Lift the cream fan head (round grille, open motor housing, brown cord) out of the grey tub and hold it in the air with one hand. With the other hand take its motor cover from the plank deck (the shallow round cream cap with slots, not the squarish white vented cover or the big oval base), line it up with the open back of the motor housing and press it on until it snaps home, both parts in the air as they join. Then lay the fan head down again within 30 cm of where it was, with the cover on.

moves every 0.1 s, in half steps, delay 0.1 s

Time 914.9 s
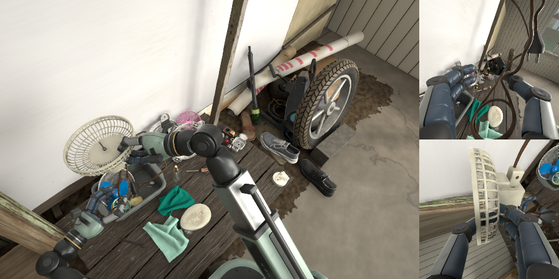C555 R458649341412546513545589493000t500506638i512520650m488518649e525636319 L445704332553504585582471450050t500534646i512467646m488467647e432702266

Lt500501499
Rt500525477
hold
hold
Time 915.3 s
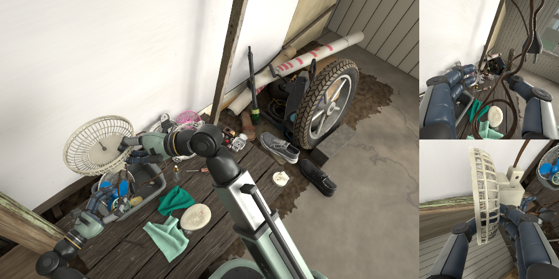C555 R458649341412546513545589493000t500507638i512520650m488518650e525636319 L445704332553504585582471450050t500535645i512467646m488467647e432702266

hold
Lt500500501
Lt500499501
hold
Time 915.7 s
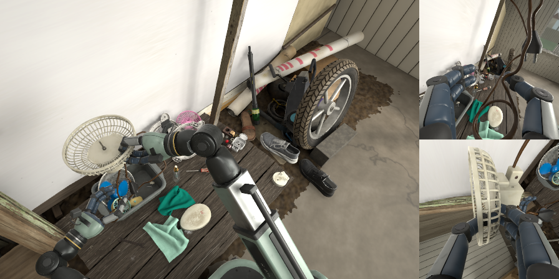C555 R458649341412546513545589493000t500507638i512520650m488518650e525636319 L445704332553504585582471450050t500535645i512467646m488467647e432702266

hold
hold
hold
hold
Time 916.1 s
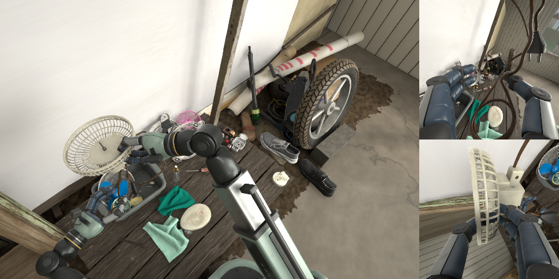C555 R458649341412546513545589493000t500506638i512520650m488518650e525636319 L445704332553504585582471450049t500534646i512467646m488467647e432702266

hold
hold
hold
hold
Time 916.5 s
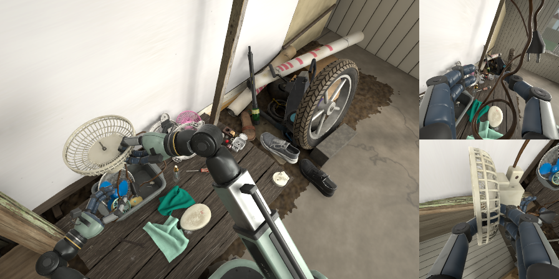C555 R458649341412546513545589493000t500507638i512520650m488518650e525636319 L445704332553504585582471450049t500534646i512467646m488467647e432702266

hold
L504500493
L507502485
L512506474t500501500
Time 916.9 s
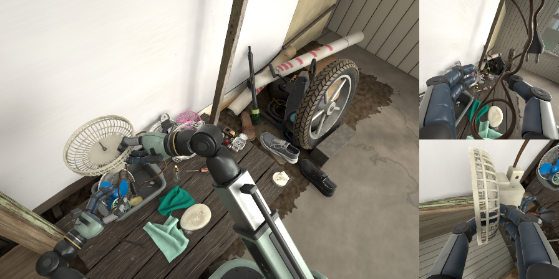C555 R458649341412546513545589493000t500506638i512520650m488518650e525636319 L445704332553504585582471450049t500534646i512467646m488467647e433702265

L512506466
L505504460
L493500457
L485496458
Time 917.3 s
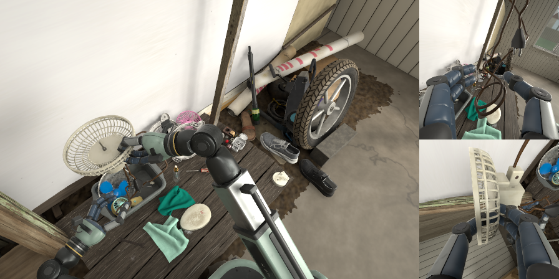C555 R458649341412546513545589493000t500507638i512520650m488518650e525636319 L446706326553504585582471450050t500535646i512467646m488467647e434703259

L481494459
L483494465
L487494475
L493496486
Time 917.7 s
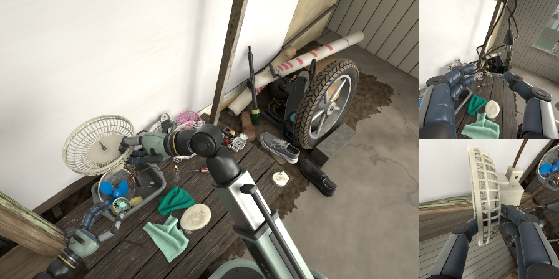C555 R458649341412546513545589493000t500508638i512520650m488519650e525636319 L443705319553504585582471450050t500535646i512467646m488467647e432702253

hold
L499498498
hold
hold
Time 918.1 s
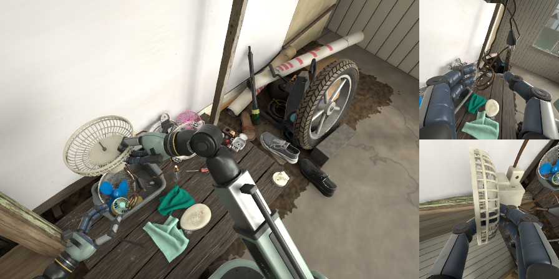C555 R458649341412546513545589493000t500507638i512520650m488518650e525636319 L442705317553504585582471450050t500535646i512467646m488467647e432702253

hold
hold
Rt500525475
hold
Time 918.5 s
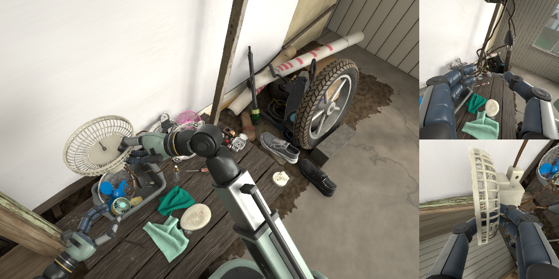C555 R458649341412546513545589493000t500507638i512520650m488518650e525636319 L442705317553504585582471450050t500535646i512467646m488467647e431702253

hold
hold
hold
hold
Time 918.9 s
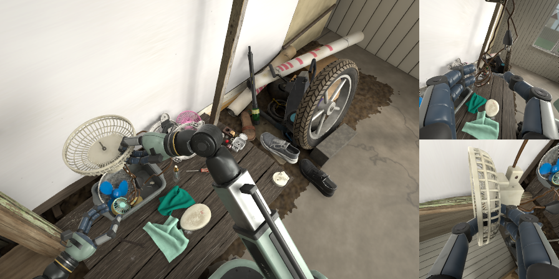C555 R458649341412546513545589493000t500507638i512520650m488519650e525636319 L442705317553504585582471450050t500535646i512467646m488467647e432702253

hold
hold
hold
hold
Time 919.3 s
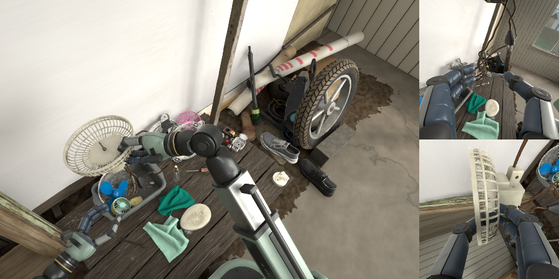C555 R458649341412546513545589493000t500507638i512520650m488518650e525636319 L442705317553504585582471450050t500535646i512467646m488467647e432702253

hold
hold
hold
hold
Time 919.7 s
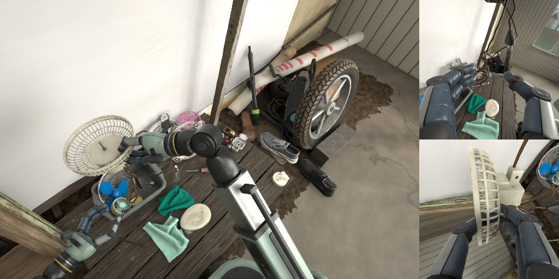C555 R458649341412546513545589493000t500507638i512520650m488519650e525636319 L442705317553504585582471450050t500535646i512467646m488467647e432702253

hold
hold
hold
hold
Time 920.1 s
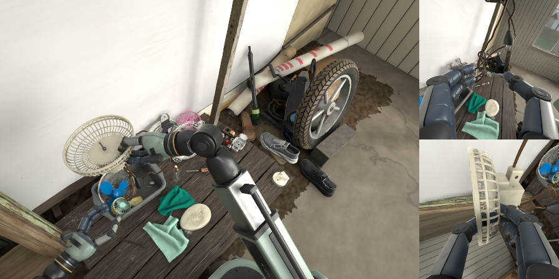C555 R458649341412546513545589493000t500507638i512520650m488518650e525636319 L442705317553504585582471450050t500535646i512467646m488467647e432702253

hold
hold
hold
hold
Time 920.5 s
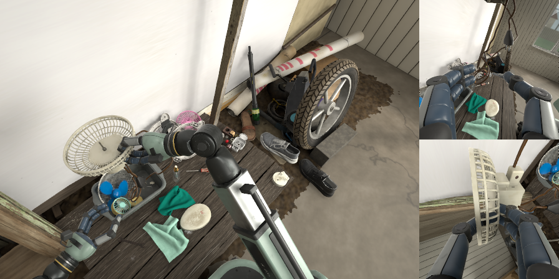C555 R458649341412546513545589493000t500507638i512520650m488518650e525636319 L442705317553504585582471450050t500535646i512467646m488467647e432702253

hold
hold
hold
hold
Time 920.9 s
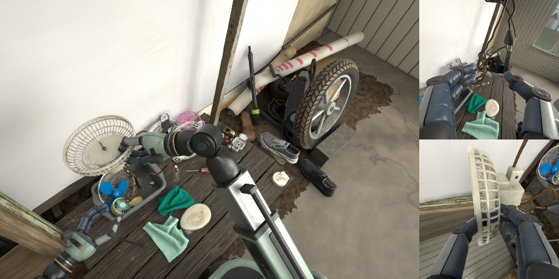C555 R458649341412546513545589493000t500508638i512520650m488519650e525636319 L442705317553504585582471450050t500535646i512467646m488467647e432702253

hold
hold
hold
Ri500466484
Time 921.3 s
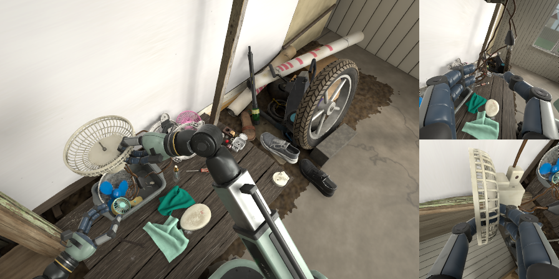C555 R458649341412546513545589493000t500507638i512520650m488518650e525636319 L442705317553504585582471450050t500535646i512467646m488467647e432702253

hold
hold
hold
hold
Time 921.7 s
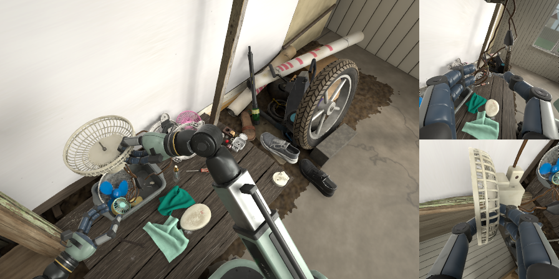C555 R458649341412546513545589493000t500507638i512520650m488519650e525636319 L442705317553504585582471450050t500535646i512467646m488467647e432702253

hold
hold
hold
hold
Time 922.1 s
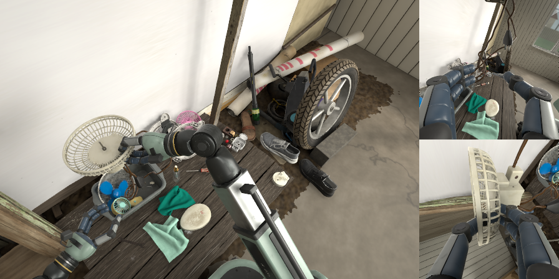C555 R458649341412546513545589493000t500508638i512520650m488519650e525636319 L442705317553504585582471450050t500535646i512467646m488467647e432702253

hold
hold
hold
hold
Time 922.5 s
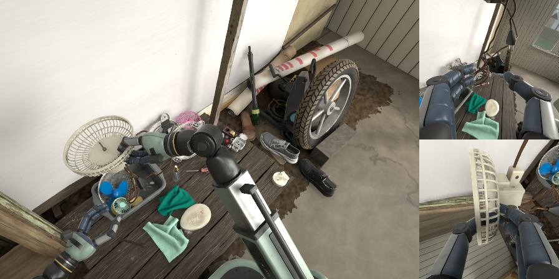C555 R458649341412546513545589493000t500507638i512520650m488518650e525636319 L442705317553504585582471450050t500535646i512467646m488467647e432702253

hold
hold
hold
hold
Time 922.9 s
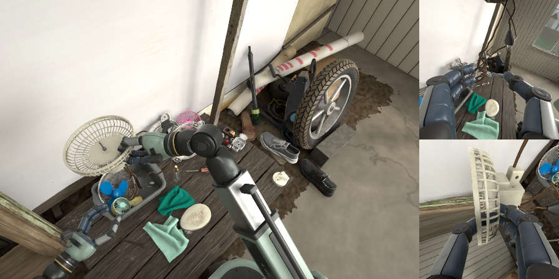C555 R458649341412546513545589493000t500507638i512520650m488519650e525636319 L442705317553504585582471450050t500535646i512467646m488467647e432702253

hold
hold
hold
hold
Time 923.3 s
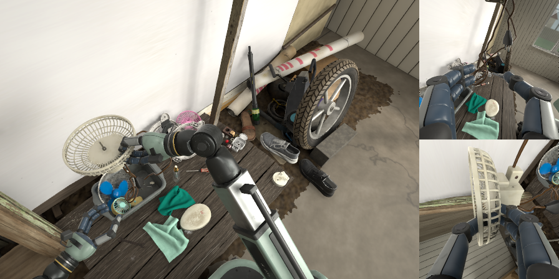C555 R458649341412546513545589493000t500507638i512520650m488519650e525636319 L442705317553504585582471450050t500535646i512467646m488467647e432702253

hold
hold
hold
hold
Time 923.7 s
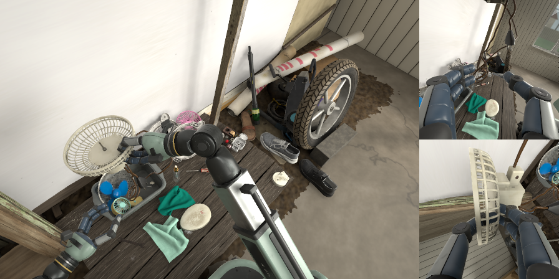C555 R458649341412546513545589493000t500507638i512520650m488519650e525636319 L442705317553504585582471450050t500535646i512467646m488467647e432702253

hold
hold
hold
hold
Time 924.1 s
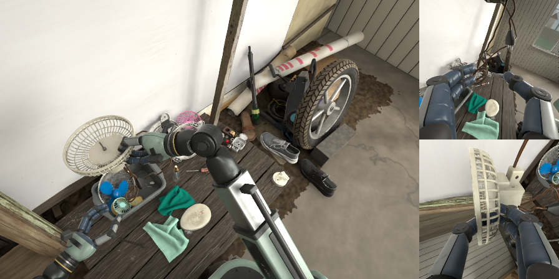C555 R458649341412546513545589493000t500507638i512520650m488519650e525636319 L442705317553504585582471450050t500535646i512467646m488467647e432702253

hold
hold
hold
hold
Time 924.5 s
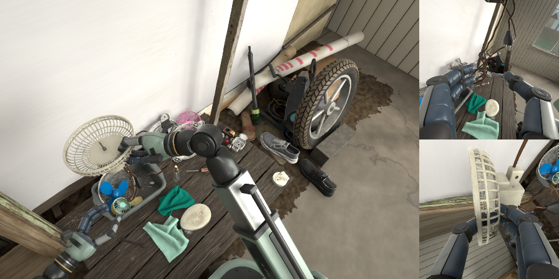C555 R458649341412546513545589493000t500507638i512520650m488519650e525636319 L442705317553504585582471450050t500535646i512467646m488467647e432702253

hold
hold
hold
hold
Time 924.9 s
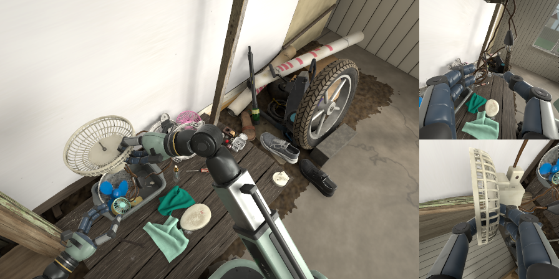C555 R458649341412546513545589493000t500507638i512520650m488519650e525636319 L442705317553504585582471450050t500535646i512467646m488467647e432702253

hold
hold
hold
hold
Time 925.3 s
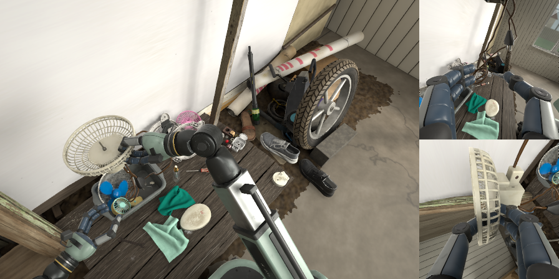C555 R458649341412546513545589493000t500508638i512521650m488519650e525636319 L442705317553504585582471450050t500535646i512467646m488467647e432702253

hold
hold
hold
hold
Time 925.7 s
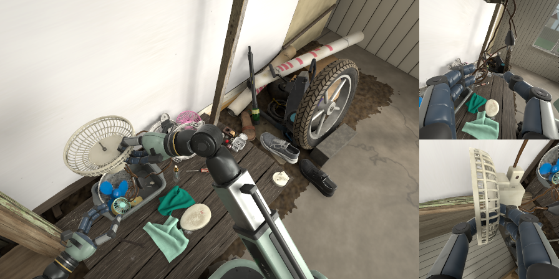C555 R458649341412546513545589493000t500507638i512520650m488519650e525636319 L442705317553504585582471450050t500535646i512467646m488467647e432702253

hold
hold
hold
hold
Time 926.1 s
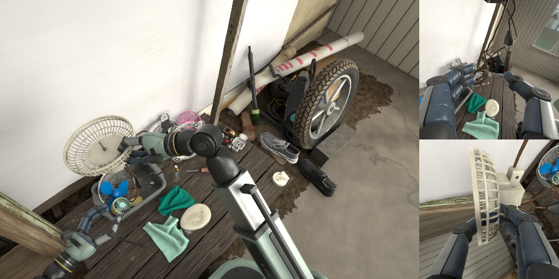C555 R458649341412546513545589493000t500507638i512520650m488519650e525636319 L442705317553504585582471450050t500535646i512467646m488467647e432702253

hold
hold
hold
hold
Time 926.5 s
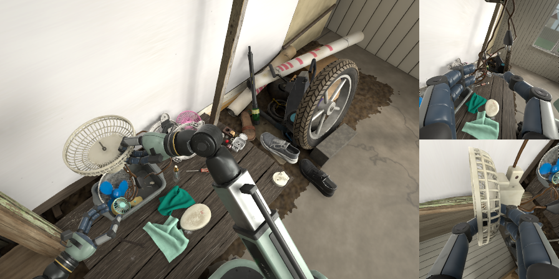C555 R458649341412546513545589493000t500508638i512521650m488519650e525636319 L442705317553504585582471450050t500535646i512467646m488467647e432702253

hold
hold
hold
hold
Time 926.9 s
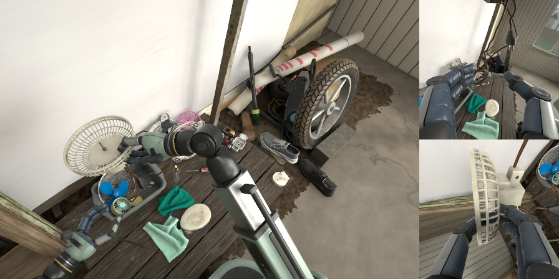C555 R458649341412546513545589493000t500507638i512520650m488519650e525636319 L442705317553504585582471450050t500535646i512467646m488467647e432702253

hold
hold
hold
hold
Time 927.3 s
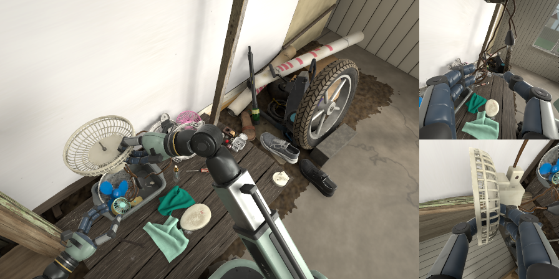C555 R458649341412546513545589493000t500507638i512520650m488519650e525636319 L442705317553504585582471450050t500535646i512467646m488467647e432702253

hold
hold
hold
hold
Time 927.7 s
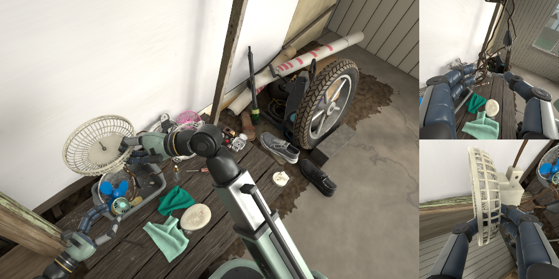C555 R458649341412546513545589493000t500507638i512520650m488519650e525636319 L442705317553504585582471450050t500535646i512467646m488467647e432702253

hold
hold
hold
hold
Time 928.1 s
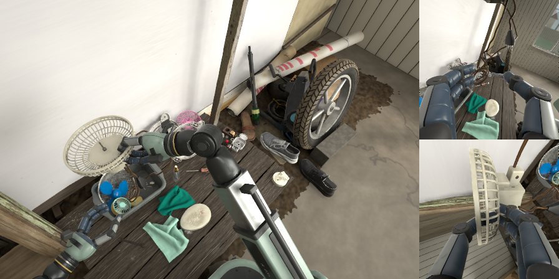C555 R458649341412546513545589493000t500507638i512520650m488519650e525636319 L442705317553504585582471450050t500535646i512467646m488467647e432702253

hold
hold
hold
hold
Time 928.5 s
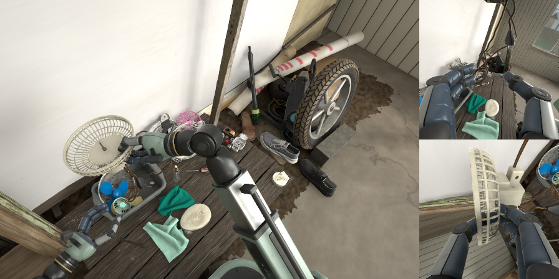C555 R458649341412546513545589493000t500507638i512521650m488519650e525636319 L442705317553504585582471450050t500535646i512467646m488467647e432702253

hold
hold
hold
hold
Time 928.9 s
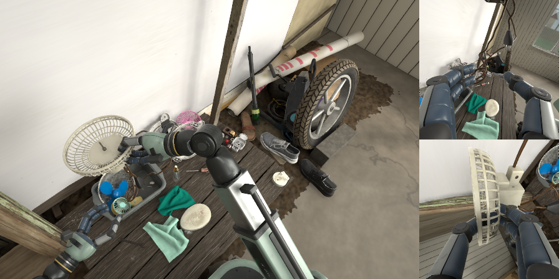C555 R458649341412546513545589493000t500507638i512520650m488519650e525636319 L442705317553504585582471450050t500535646i512467646m488467647e432702253

hold
hold
hold
hold
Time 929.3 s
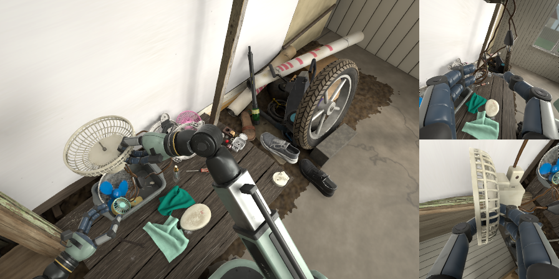C555 R458649341412546513545589493000t500507638i512520650m488519650e525636319 L442705317553504585582471450050t500535646i512467646m488467647e432702253

hold
hold
hold
hold
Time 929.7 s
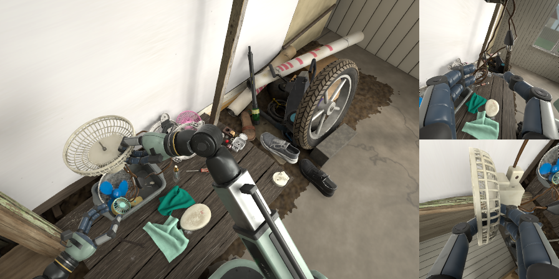C555 R458649341412546513545589493000t500508638i512521650m488519650e525636319 L442705317553504585582471450050t500535646i512467646m488467647e432702253

hold
hold
hold
hold
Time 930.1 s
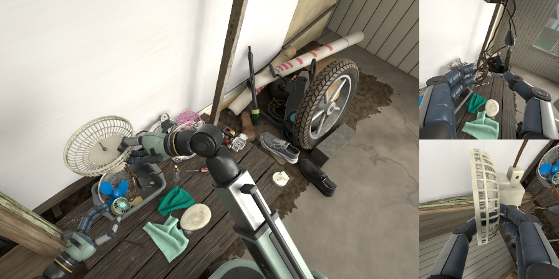C555 R458649341412546513545589493000t500507638i512520650m488519650e525636319 L442705317553504585582471450050t500535646i512467646m488467647e432702253

hold
hold
hold
hold
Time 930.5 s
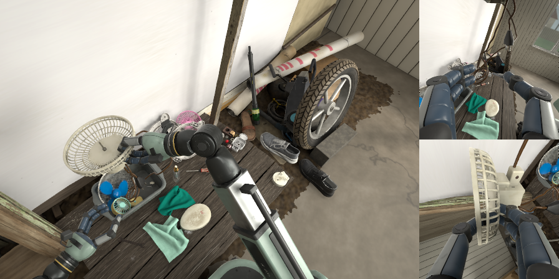C555 R458649341412546513545589493000t500507638i512520650m488519650e525636319 L442705317553504585582471450050t500535646i512467646m488467647e432702253

hold
hold
hold
hold
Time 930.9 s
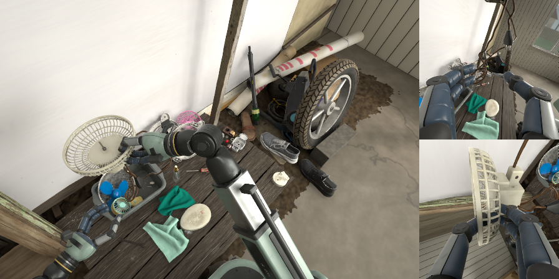C555 R458649341412546513545589493000t500508638i512521650m488519650e525636319 L442705317553504585582471450050t500535646i512467646m488467647e432702253

hold
hold
hold
hold
